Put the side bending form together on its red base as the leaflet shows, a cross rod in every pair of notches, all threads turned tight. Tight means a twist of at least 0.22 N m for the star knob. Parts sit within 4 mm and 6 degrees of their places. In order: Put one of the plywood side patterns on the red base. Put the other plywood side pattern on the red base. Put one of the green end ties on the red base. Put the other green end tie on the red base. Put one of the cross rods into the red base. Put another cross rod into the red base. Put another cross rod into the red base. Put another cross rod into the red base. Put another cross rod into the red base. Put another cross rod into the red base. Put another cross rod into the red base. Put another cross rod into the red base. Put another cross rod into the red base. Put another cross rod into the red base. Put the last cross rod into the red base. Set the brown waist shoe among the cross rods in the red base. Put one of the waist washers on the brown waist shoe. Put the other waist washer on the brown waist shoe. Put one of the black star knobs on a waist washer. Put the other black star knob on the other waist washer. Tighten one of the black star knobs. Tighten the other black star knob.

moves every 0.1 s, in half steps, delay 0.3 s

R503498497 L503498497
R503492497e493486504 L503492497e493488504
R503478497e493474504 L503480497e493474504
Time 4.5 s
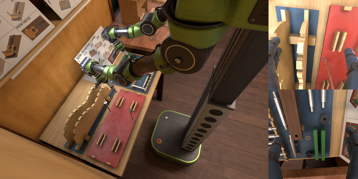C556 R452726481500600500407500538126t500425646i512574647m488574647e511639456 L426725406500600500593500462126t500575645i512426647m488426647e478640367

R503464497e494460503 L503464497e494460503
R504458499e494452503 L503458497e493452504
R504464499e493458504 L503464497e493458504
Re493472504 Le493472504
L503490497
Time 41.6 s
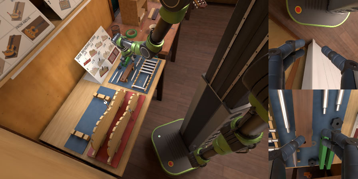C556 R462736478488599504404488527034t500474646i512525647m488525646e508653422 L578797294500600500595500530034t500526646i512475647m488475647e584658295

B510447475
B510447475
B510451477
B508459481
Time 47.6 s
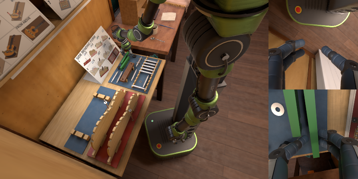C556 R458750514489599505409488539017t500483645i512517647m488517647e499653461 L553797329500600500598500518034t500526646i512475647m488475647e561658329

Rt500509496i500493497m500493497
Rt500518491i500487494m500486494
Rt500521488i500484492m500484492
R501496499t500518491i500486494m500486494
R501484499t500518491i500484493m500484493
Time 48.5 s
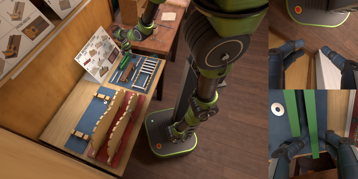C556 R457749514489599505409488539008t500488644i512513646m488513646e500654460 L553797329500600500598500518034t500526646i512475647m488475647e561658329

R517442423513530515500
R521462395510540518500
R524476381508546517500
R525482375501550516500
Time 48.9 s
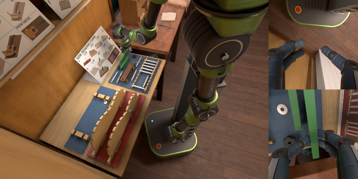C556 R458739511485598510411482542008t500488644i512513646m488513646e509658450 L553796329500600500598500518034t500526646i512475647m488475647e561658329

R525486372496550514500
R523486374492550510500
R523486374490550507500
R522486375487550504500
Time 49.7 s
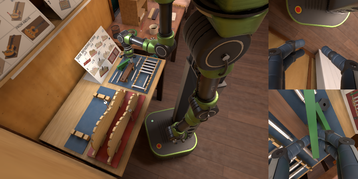C556 R465733473482596520447474581008t500488644i512513646m488513646e535659426 L553797328500600500598500518034t500526646i512475647m488475647e561658329

R481488396485548487500
R476488390488550489500
R475488380492550494500
R481488369496552498500
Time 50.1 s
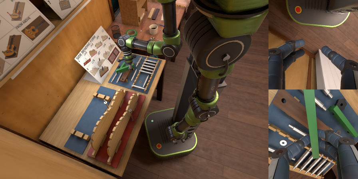C556 R466731456492599515469483594008t500488644i512513646m488513646e541658427 L554797328500600500598500518034t500526646i512475647m488475647e561658329

R494486360497552500500
R517486358497552503500
R539488362497550503500
R560490370497548503500
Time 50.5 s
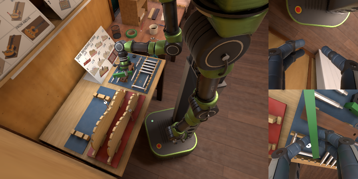C556 R462729437500599513496487599008t500488644i512513646m488513646e546657432 L553797328500600500598500518034t500526646i512475647m488475647e561658329

R572498383497546503500
R565518408496538501500
R550540436496528501500
R530554465
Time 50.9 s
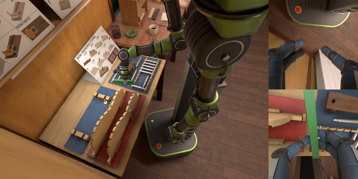C556 R468727416503599513522486596008t500488644i512513646m488513646e555654443 L553797328500600500598500518034t500526646i512475647m488475647e561658329

R516554482499508501500
R506538495
hold
hold
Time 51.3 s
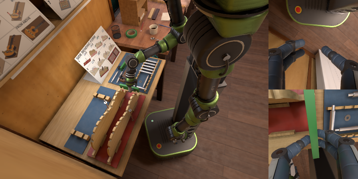C556 R476731406505599512536487592008t500488644i512513646m488513646e556653450 L554797329500600500598500518034t500526646i512475647m488475647e561658329

hold
hold
R500500500
hold
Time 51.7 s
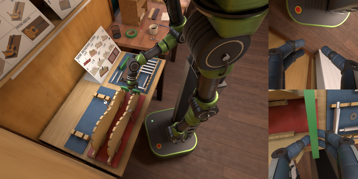C556 R476736405504599511537488592008t500488644i512513646m488513646e555653450 L554797328500600500598500518034t500526646i512475647m488475647e561658329

hold
R500502500t500518492
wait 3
R499508501
R500518500
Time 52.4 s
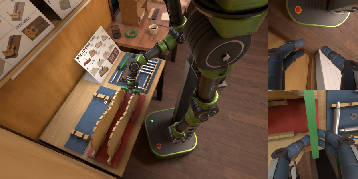C556 R476737405504599511537488592008t500487644i512513646m488513646e555653450 L554797328500600500598500518034t500526646i512475647m488475647e561658329

R500530500500500503500
R500534500
R500536500
R500532500500498500500t500513494i500487494m500487494
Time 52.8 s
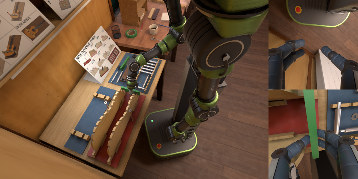C556 R476739405504599511538488592008t500487644i512513646m488513646e554653450 L554797328500600500598500518034t500526646i512475647m488475647e561658329

R500522500t500505498i500495498m500495498
Rt500499500i500501500m500501500
Rt500498500i500502500m500502500
Rt500497500i500503500m500503500
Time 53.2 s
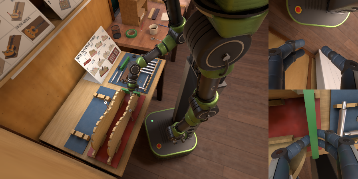C556 R476744405504599511537488592009t500487645i512513646m488513646e553654449 L554797328500600500598500518034t500526646i512475647m488475647e561658329

Rt500496500i500504500m500504500
Rt500495500i500505500m500505500
hold
hold
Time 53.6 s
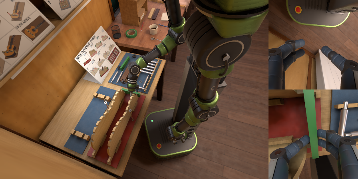C556 R476745405504599511537488592014t500484645i512515646m488515646e553654449 L554797328500600500598500518034t500526646i512475647m488475647e561658329

hold
Rt500499501
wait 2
R500486500
R500468497
R499438496
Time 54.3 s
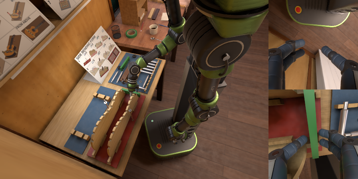C556 R476745405504599511537488592024t500479646i512520647m488520646e553654449 L554797328500600500598500518034t500526646i512475647m488475647e561658329

R499414499500502500500t500498500i500502500m500502500
R494402514500510500500
R486404532500520500500
R468436554500532500500
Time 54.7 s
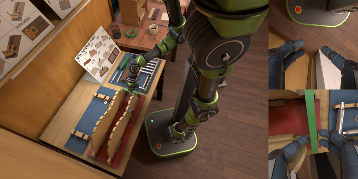C556 R476737405503599511537488592024t500479646i512520647m488520646e555653450 L553797328500600500598500518034t500526646i512475647m488475647e561658329

R447472570501542499500
R420500578501546499500
R402512583501548499500
R406516593501548499500
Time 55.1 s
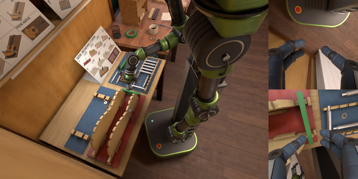C556 R472725411505599510550489586027t500477646i512522647m488522646e559652446 L554797328500600500598500518034t500526646i512475647m488475647e561658329

R420518602501548501500
R445518612501550501500
R466518614501550501500
R481518617501550501500
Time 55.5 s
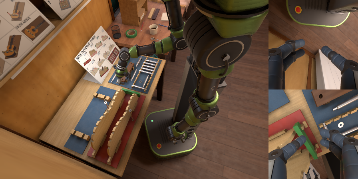C556 R458728425509599508570488570027t500477646i512522647m488522646e550656436 L553797328500600500598500518034t500526646i512475647m488475647e561658329

R490520614503552500500
R496520609501552499500
R503520605501552499500
R512520597503552500500
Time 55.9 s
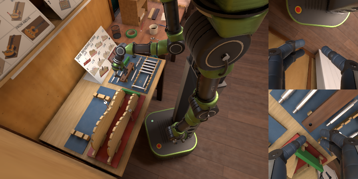C556 R453730443510599505587489548027t500477646i512522647m488522646e545657430 L554797328500600500598500518034t500526646i512475647m488475647e561658329

R517520590503552500500
R521520583503552500500
R522520578500550500500
R519520577500550500500
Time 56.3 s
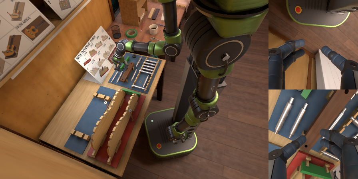C556 R454734459512599502597488522027t500477646i512522647m488522646e541658426 L553797328500600500598500518034t500526646i512475647m488475647e561658329

R510518577500552500500
R502518582503552500500
R493518585503552500500
R486518586501550499500
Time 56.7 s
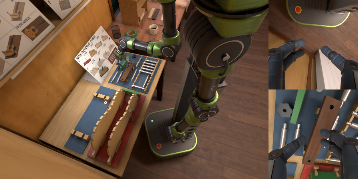C556 R457737471512599498599488494027t500477646i512522647m488522646e538658425 L554797328500600500598500518034t500526646i512475647m488475647e561658329

R482516584501546499500
R484512569501538499500
R489510550500528500500
R494506529
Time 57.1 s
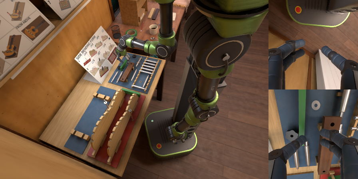C556 R455740484511599495594488467027t500477646i512522647m488522646e530660429 L553797329500600500598500518034t500526646i512475647m488475647e561658329

hold
R501500504503502500500
R500498500
hold
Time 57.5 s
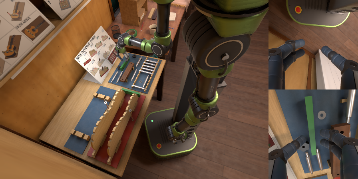C556 R454741491511599494589487456027t500477646i512522647m488522646e526660432 L553797329500600500598500518034t500526646i512475647m488475647e561658329

hold
R499510501
R499522501500502500500
R500536500
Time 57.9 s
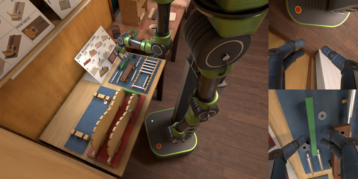C556 R453741491511599495589488456027t500477646i512522647m488522646e526660432 L553797329500600500598500518034t500526646i512475647m488475647e561658329

R501544499
R503542497
R504534496
R503522497
